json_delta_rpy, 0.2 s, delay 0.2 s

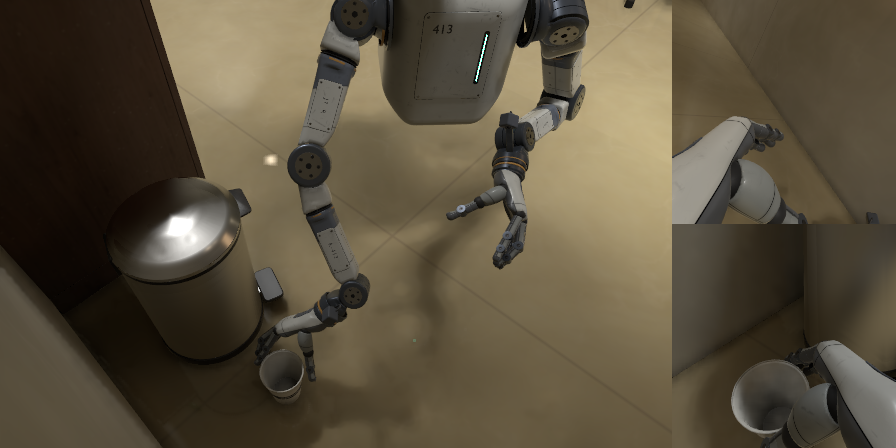R 485 -336 99, 63 -22 -75, -33 -94 0, 96, tips 15 -12 123, 21 106 124, 4 106 125, -13 107 122, -28 104 102. L 367 22 376, 50 -78 -38, -85 -53 -2, 96, tips 15 12 123, 21 -106 124, 4 -106 125, -13 -107 122, -28 -104 102. Camera 901 -224 1066, -64 0 -77, 2 100 -2

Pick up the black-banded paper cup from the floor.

{"right": {"position": {"x": 0.3, "y": -0.2, "z": 0.4}}}
